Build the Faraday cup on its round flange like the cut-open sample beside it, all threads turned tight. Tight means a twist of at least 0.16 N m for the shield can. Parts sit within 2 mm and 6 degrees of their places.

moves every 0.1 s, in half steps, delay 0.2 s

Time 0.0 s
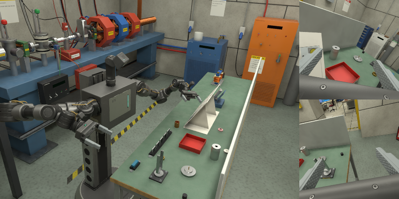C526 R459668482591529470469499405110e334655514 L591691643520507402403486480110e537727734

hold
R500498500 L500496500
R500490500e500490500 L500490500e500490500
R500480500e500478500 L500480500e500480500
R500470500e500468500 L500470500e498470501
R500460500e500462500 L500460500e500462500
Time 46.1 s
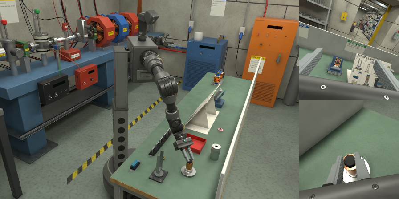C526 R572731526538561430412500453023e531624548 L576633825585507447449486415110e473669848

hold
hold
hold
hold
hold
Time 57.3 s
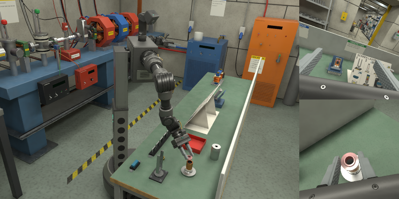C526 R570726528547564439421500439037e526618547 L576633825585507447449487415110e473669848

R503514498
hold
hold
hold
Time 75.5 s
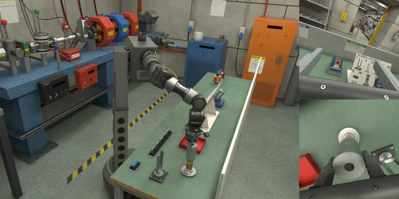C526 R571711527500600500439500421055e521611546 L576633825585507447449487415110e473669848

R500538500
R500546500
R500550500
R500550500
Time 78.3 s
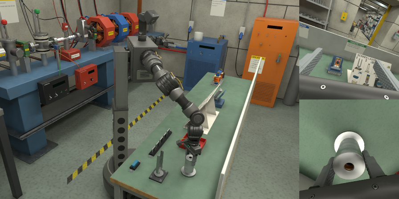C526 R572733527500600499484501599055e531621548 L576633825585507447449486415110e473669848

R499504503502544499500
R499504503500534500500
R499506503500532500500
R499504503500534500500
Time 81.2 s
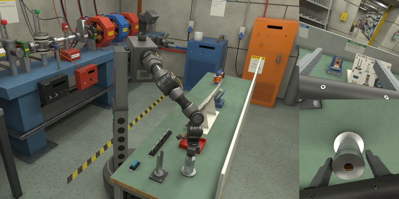C526 R572733527500600500507500600068e531620548 L576633825585507447449487415110e473669848

R500500500500392500500
R500500500498392501500
R500500500498392501500
R500500500500390500500
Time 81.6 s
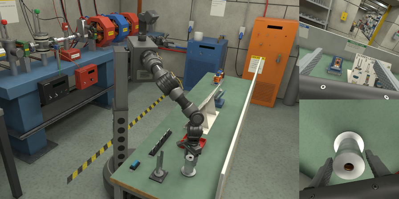C526 R571733527500600500434500575068e531620548 L576633825585507447449487415110e473669848

R500500500500392500500
R500500500500392500500
R500500500500392500500
R500500500500392500500
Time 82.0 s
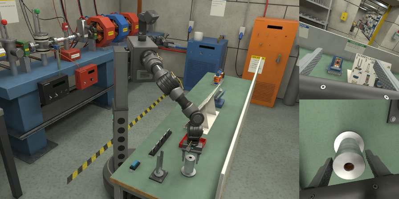C526 R571734527500600500400500505068e531620548 L576633825585507447449486415110e473669848

R500500500500392500500
R500500500500392500500
R500500500500390500500
R498500501500392500500
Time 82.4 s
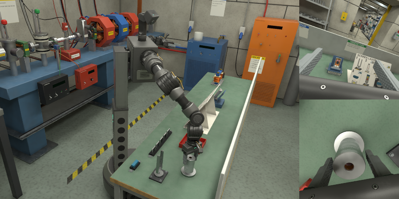C526 R572734527500600500427500432068e532620548 L576633825585507447449486415110e473669848

R500500500499392498500
R500500500500392500500
R500500500500392500500
R500500500500390500500
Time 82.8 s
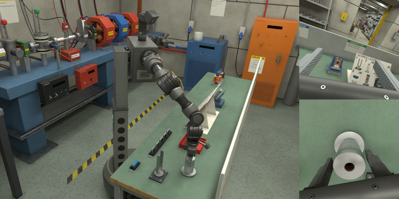C526 R572734527500600500507500400068e532619548 L576633825585507447449487415110e473669848

R500498500500390500500
R500498500500390500500
R500500500500392500500e494504499 Le500500500
R500500500500400500500
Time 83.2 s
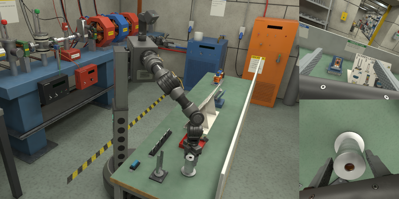C526 R571733527500600500570500429068e532619548 L576633825585507447449486415110e473669848

R503500501500436500500
R497500499498476501500
hold
R500500500500500500478
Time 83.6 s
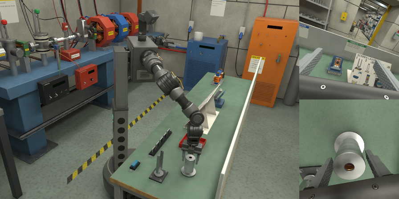C526 R571734527500600500595500470068e532620548 L576633825585507447449487415110e473669848

hold
hold
hold
hold
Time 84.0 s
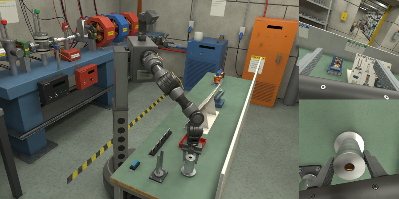C526 R571734527500600500595500470056e532620548 L576633825585507447449487415110e473669848

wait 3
R500500500500524500500
R500504500500564500500
R500504500500592500500
R500504500500602500500
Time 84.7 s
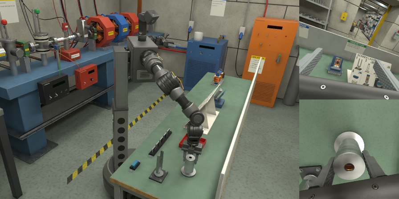C526 R571734527500600500591500458056e532620548 L576633825585507447449486415110e473669848

R500506500499602498500
R498506501499604498500
R498506501499604498500
R498506501499604498500
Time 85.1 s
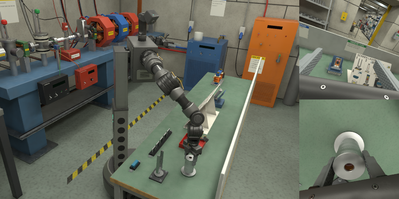C526 R572734527500600500539500408056e532620548 L576633825585507447449486415110e473669848

R498506501499604498500
R498506501499604498500
R499506503500604500500
R499506503500604500500
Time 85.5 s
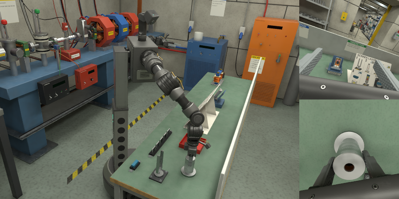C526 R572734527500600500456500410056e532620548 L576633825585507447449486415110e473669848

R499506503500604500500
R499506503500604500500
R499506503500602500500
R499506503500604500500
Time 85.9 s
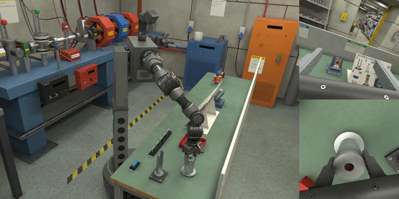C526 R571734527500600500410500457056e532620548 L576633825585507447448486415110e473669848

R499506503500604500500
R499506503500604500500
R499506503500604500500
R499508503499604498500
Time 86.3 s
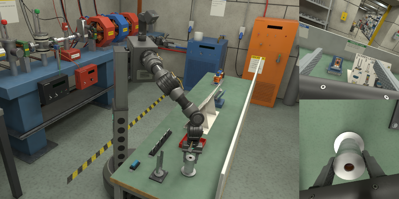C526 R571734527500600500405500531056e532620548 L576633825585507447448486415110e473669848

R501508502499604498500
R501506502500602500500
R501508502499604498500
R501508502499604498500
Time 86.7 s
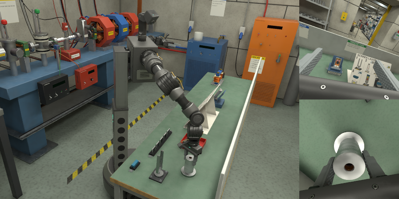C526 R571734527500600500452500588056e532620548 L576633825585507447449486415110e473669848

R501508502499606498500
R501508502499604498500
R501508502500604500500
R501508502500602500500
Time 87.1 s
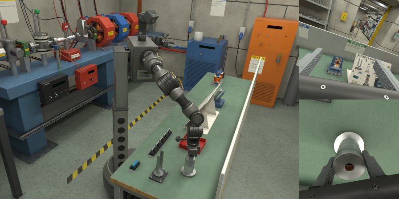C526 R571734527500600500526500597056e532620548 L576633825585507447449486415110e473669848

R501506502500602500500
R500506500500594500500
R500506500500558500500
hold
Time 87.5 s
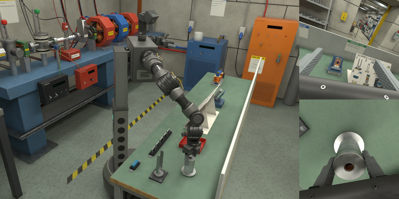C526 R571734527500600500589500546056e532620548 L576633825585507447449486415110e473669848

R500506500500504500500
hold
hold
R500500500500500500512
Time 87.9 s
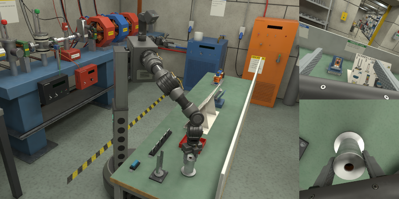C526 R571734527500600500593500538056e532620548 L576633825585507447449486415110e473669848

R500500500500492500500
R500500500500454500500
R500498500500416500500
R498498501500396500500
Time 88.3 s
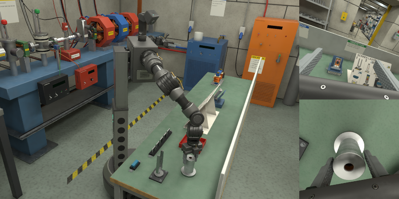C526 R571734527500600500587500550068e531620548 L576633824585507447449487415110e473669848

R500500500500392500500
R500500500500392500500
R500500500500392500500
R500500500499392498500
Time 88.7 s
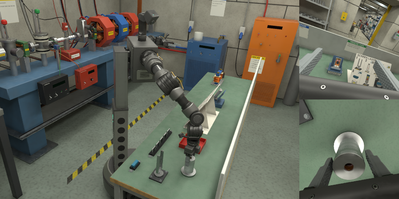C526 R571734527500600500536500593068e532620548 L576633825585507447449487415110e473669848

R500500500498392501500
R500500500498392501500
R500500500500392500500
R500500500500390500500
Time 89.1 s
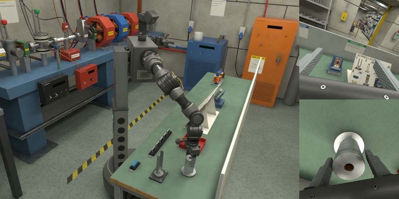C526 R572734527500600500459500591068e532620548 L576633825585507447449487415110e473669848

R500500500500392500500
R500500500500392500500
R500500500500390500500
R500500500500392500500
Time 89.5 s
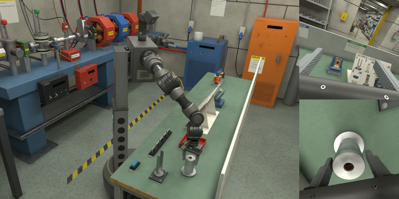C526 R571734527500600500406500534068e532620548 L576633825585507447449487415110e473669848

R500500500500392500500
R500500500500392500500
R500500500500392500500
R500500500499390498500
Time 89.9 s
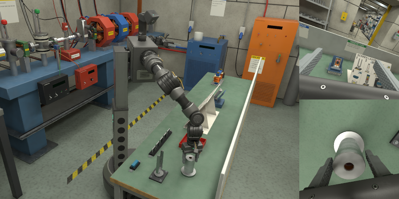C526 R571734527500600500414500448068e532619548 L576633825585507447449486415110e473669848

R500500500499390498500
R500498500498392501500
R500498500498390501500
R498500501500392500500
